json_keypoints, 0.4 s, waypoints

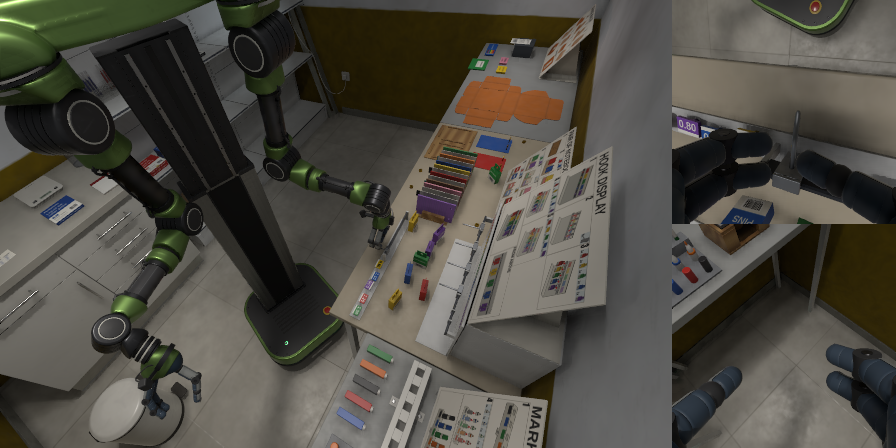R 430 -400 195, 60 -22 -77, -34 -94 0, 64, tips 0 -41 145, 12 40 146, -12 40 146. L 343 342 61, 16 -30 -94, -34 87 -34, 16, tips 0 17 130, 12 -16 130, -12 -16 130. Base. Camera 829 -101 996, -55 32 -77, 61 78 -12
{"right": {"points": [358.0, -373.1, 287.3, 444.3, -360.0, 194.8, 415.7, -439.1, 195.2], "thumb": [0.0, -41.1, 145.2], "index": [11.5, 40.0, 146.3], "middle": [-11.5, 40.0, 146.3]}, "left": {"points": [323.5, 378.3, 173.7, 336.9, 357.4, 55.0, 349.1, 326.1, 67.2], "thumb": [0.0, 16.9, 129.8], "index": [11.5, -16.3, 130.4], "middle": [-11.5, -15.5, 130.3]}, "base": [0.0, 0.0, 0.000]}

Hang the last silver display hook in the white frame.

{"right": {"points": [357.9, -373.1, 287.4, 444.2, -359.8, 194.9, 415.5, -439.2, 195.3], "thumb": [0.0, -41.4, 145.3], "index": [11.5, 40.4, 146.3], "middle": [-11.5, 40.4, 146.3]}, "left": {"points": [327.0, 378.8, 144.9, 340.3, 358.0, 26.1, 352.6, 326.6, 38.4], "thumb": [0.0, 17.4, 129.7], "index": [11.5, -15.7, 130.5], "middle": [-11.5, -15.4, 130.4]}}
